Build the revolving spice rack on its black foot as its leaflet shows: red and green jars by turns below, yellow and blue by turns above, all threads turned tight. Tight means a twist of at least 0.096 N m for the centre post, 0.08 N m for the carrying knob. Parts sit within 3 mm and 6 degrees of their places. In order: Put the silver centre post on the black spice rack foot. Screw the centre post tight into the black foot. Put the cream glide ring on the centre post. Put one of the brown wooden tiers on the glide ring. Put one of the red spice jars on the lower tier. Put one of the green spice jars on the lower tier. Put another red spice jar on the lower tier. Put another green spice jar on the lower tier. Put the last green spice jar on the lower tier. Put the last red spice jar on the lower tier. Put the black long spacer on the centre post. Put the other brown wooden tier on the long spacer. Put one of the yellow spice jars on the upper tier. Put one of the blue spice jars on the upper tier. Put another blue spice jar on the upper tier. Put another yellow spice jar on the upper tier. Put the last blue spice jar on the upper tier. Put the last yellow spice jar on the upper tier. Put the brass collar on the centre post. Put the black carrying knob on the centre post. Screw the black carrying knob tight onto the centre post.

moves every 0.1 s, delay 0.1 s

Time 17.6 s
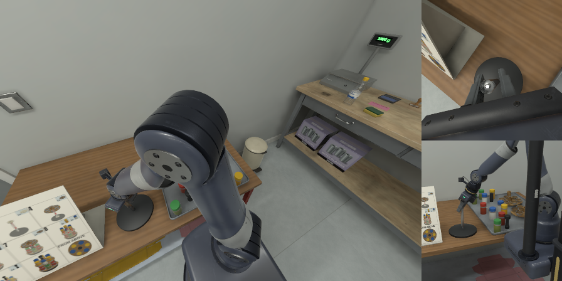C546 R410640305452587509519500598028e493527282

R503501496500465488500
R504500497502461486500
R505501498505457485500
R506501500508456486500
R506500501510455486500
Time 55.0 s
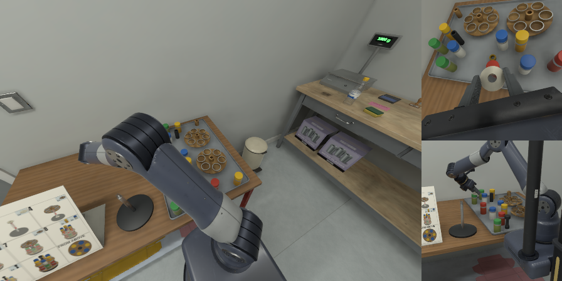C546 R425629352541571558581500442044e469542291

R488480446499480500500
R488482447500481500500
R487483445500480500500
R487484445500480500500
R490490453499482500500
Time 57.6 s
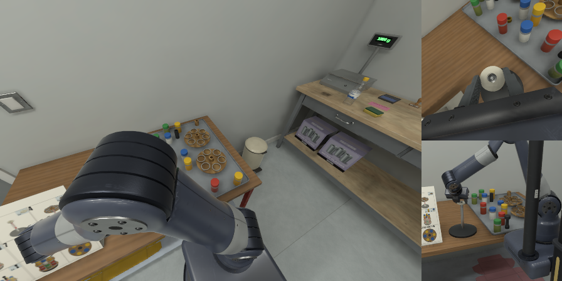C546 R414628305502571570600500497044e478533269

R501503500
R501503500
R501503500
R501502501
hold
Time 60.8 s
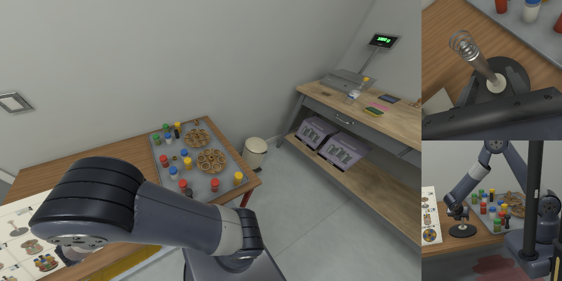C546 R414648306501571570600500498055e468540269

R503456501
R503455503500499500500
R504453504
R508454507500498500500
R520466516500494500500
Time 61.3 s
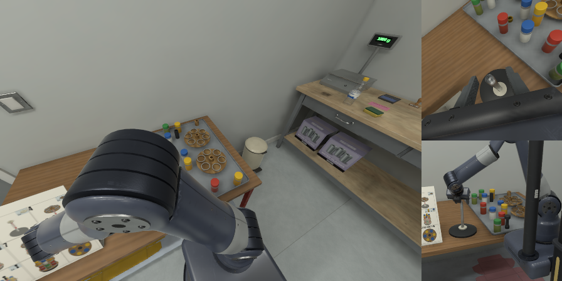C546 R415624307500571570600500499055e485530270

R533480527500490500500
R540494533499487499500
R543500536499486499500
R544503536499486500500
R545504536499486500482
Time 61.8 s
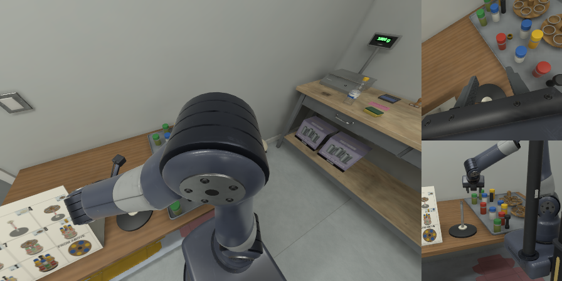C546 R433617323486572567598500521055e511523274

R545504534499486500500
R543503534499486499500
R539502531499488499500
R532502525499490499500
R529503522499491500500
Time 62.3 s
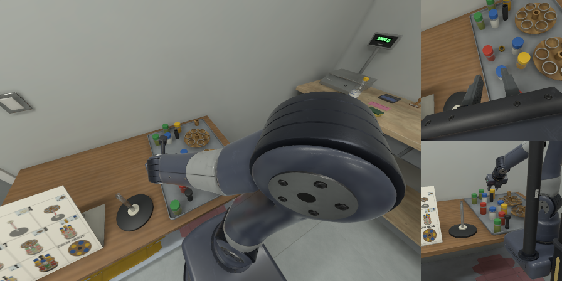C546 R455619340470574560589500545037e528522268

R523502519500493500500
R518500515501494499500
R516500513500494499500
R517501513500495499500
R517501514500495499500
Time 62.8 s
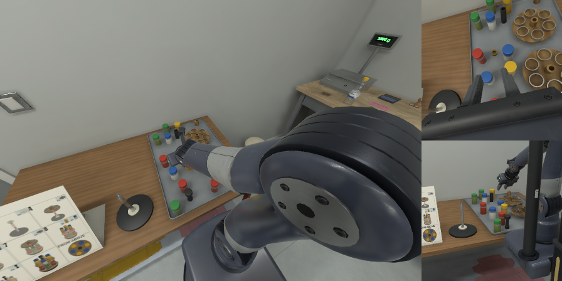C546 R466620349463575555583501556037e527522265

R517501514500495499500
R519501515500494499500
R520502515500493500500
R521502516500493500500
R521502517500493499500
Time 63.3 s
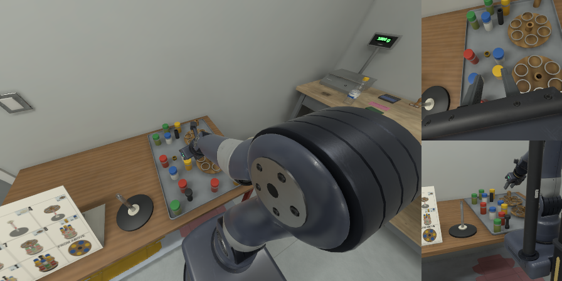C546 R476621357457575551577500564037e524522268

R529502524499490499500
R539504531499487499500
R543508533499487499500
R539513530500488499500
R526523520500491499500
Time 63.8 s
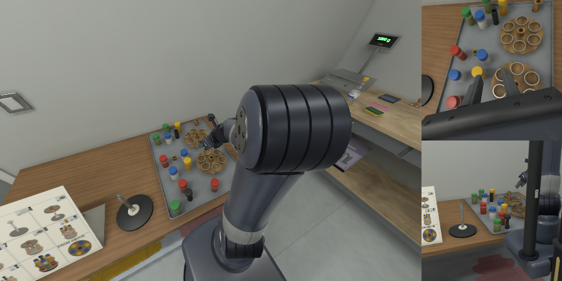C546 R495624371449576540562501579037e523523287

R514534511500495499500
R505537504
R503536501
R502534500500500499500
R501534500
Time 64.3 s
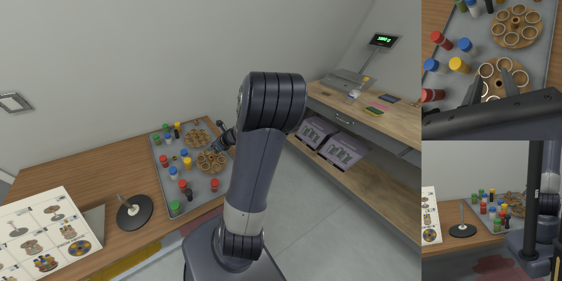C546 R500642376447576536556500583037e526529307

R501531500
R501525500500500500500
R500515499
hold
hold
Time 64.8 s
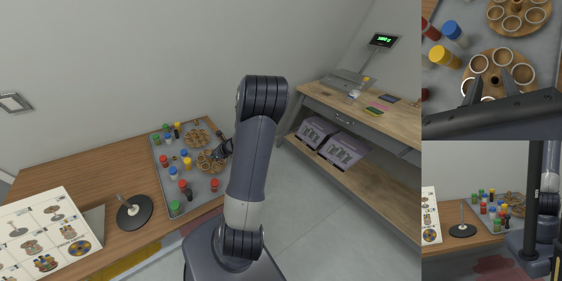C546 R501654376447577536556500583037e528534317

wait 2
R501500500
R501503501
R500510501
R500516501
R500518501
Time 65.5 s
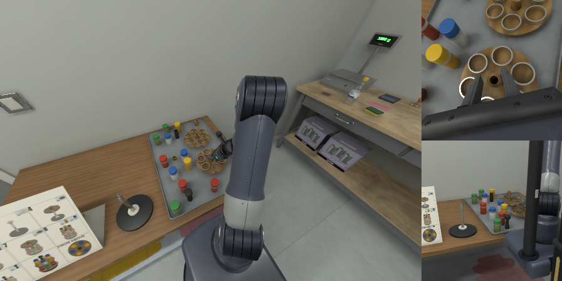C546 R501657377447577536556500583037e528536321

R500516501
R500512500
R500508499
R501503499
hold
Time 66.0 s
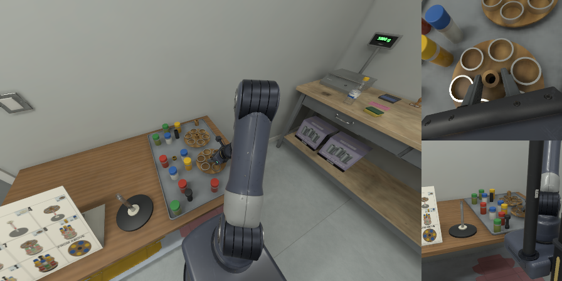C546 R501664377447577536556500583037e529540326

hold
R500500500501500500484
hold
hold
hold
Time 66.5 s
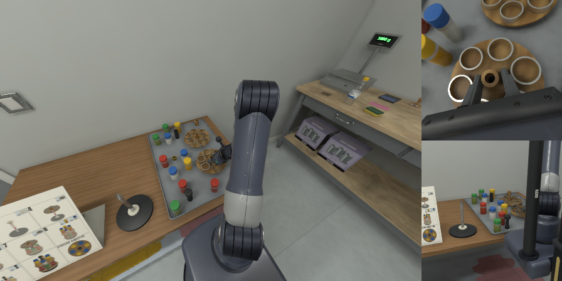C546 R501664377447576536556500583037e529540326

hold
hold
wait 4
R500499499500500500490
R500498499
R500488500
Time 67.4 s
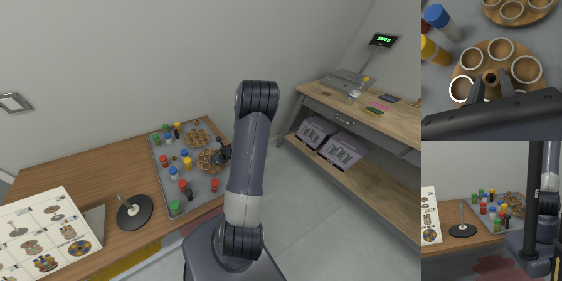C546 R501664377447577536556500583028e529540326

R500476500
R498466497500499500500
R494460494
R489459491500498500500
R484461487500497500500
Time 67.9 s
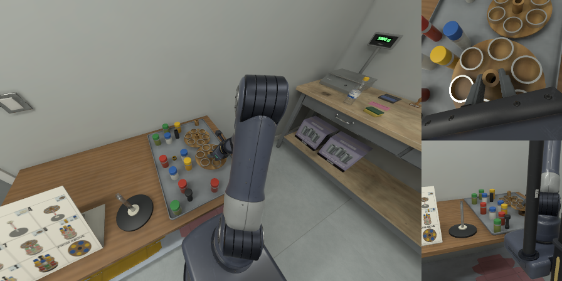C546 R499649375447577536555500583028e526530309

R476464480500496501500
R468468474500495501500
R461475468500493500500
R457481465500492500500
R457485465500492501500
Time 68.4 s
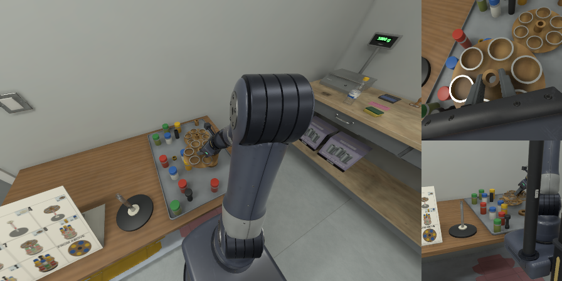C546 R482632362444577530547500588028e520523287

R456487464500492501500
R455487463500492501500
R456487463500492501500
R456487464500492500500
R456487464500492500500
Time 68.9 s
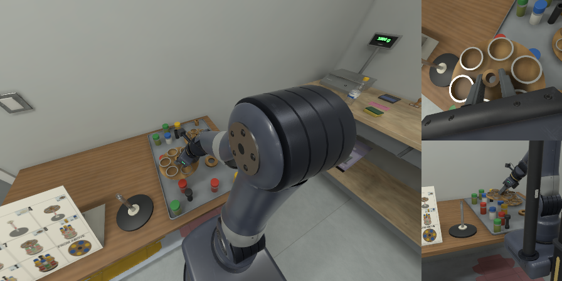C546 R458625342440577522534500594028e521522274

R454487464500492501500
R455487465499492501500
R455487464499492501500
R455487463500492501500
R456489464500492501500
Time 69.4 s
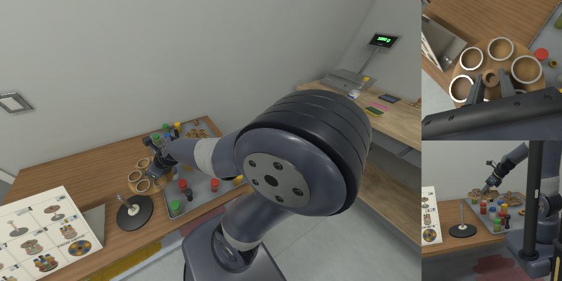C546 R436619324438577514522500598028e523522272

R457491465499492500500
R462496470499493500500
R469502475500494501500
R479510483500496501500
R488515491
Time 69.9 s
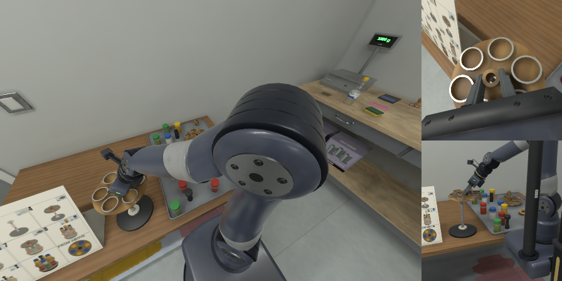C546 R414617306436577506508500600028e514522276

R495512497
hold
hold
hold
R501500501
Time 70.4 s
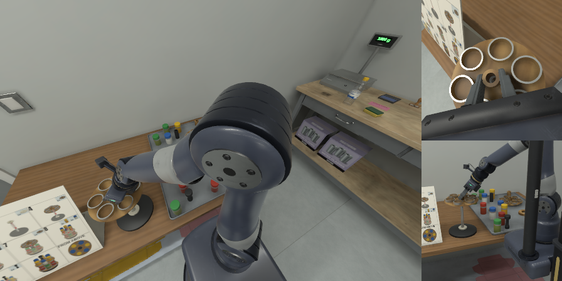C546 R412621304436577505508500600028e510523277

R500502501
R500504501500501500500
R501504501
R501504500
R501504500
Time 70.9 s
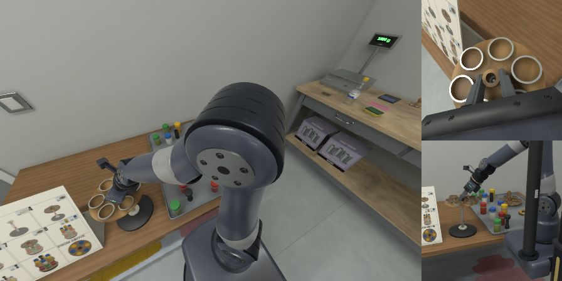C546 R412624305436577505509500600028e509523278

R501504500
R501504500
R501504500
R501503500
R502503500
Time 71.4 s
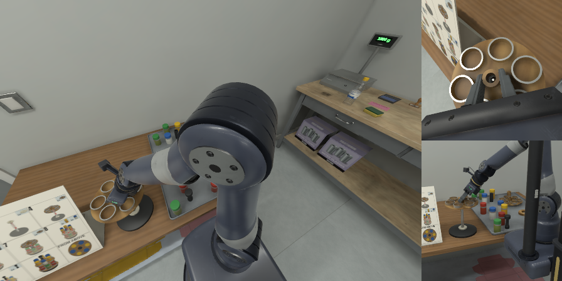C546 R412626305436577505508500600028e507523278

R501502501
R501502501
R501503500
R501503500
hold
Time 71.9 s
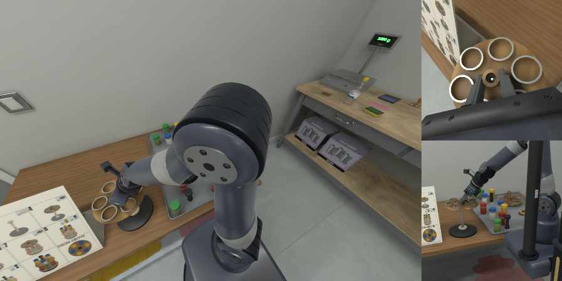C546 R412628305436577506509500600028e505524279

hold
hold
R501510500
R501521500
R501527500
R501528500
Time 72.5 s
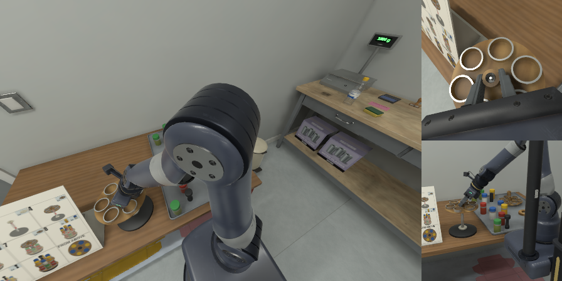C546 R412634305436577505509500600028e499525282

R501528500
R502528500
R502529500
R501531500
R501528501
